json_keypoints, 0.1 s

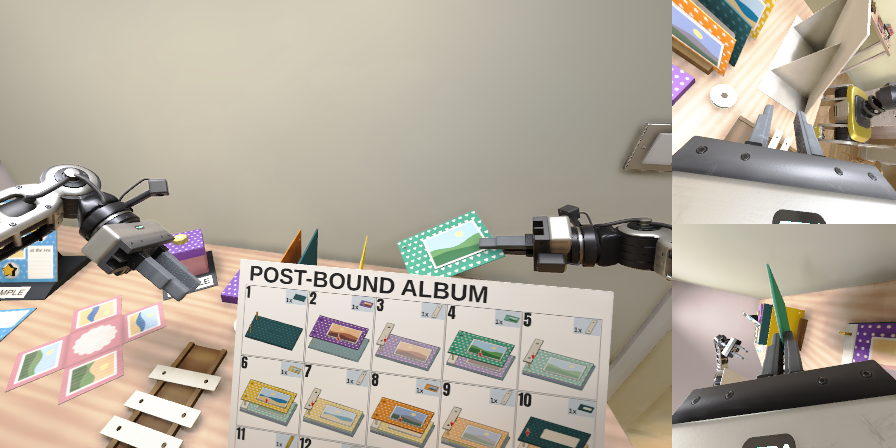R 547 -338 975, 53 79 -30, 26 -49 -83, 4. L 472 189 984, -32 -70 -64, -90 2 42, 30. Base. Camera 130 -9 1277, 87 -8 -49, -9 -100 0
{"right": {"points": [483.9, -433.1, 1011.8, 544.1, -332.0, 985.4, 550.4, -343.8, 965.4]}, "left": {"points": [510.1, 272.8, 1061.1, 449.5, 189.3, 994.9, 494.7, 188.2, 973.7]}, "base": [0.0, 0.0, 0.000]}

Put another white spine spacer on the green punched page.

{"right": {"points": [465.3, -469.1, 969.5, 527.1, -367.6, 949.8, 530.6, -375.2, 931.6]}, "left": {"points": [500.8, 300.3, 1019.6, 443.1, 219.6, 947.6, 490.5, 214.1, 933.0]}}
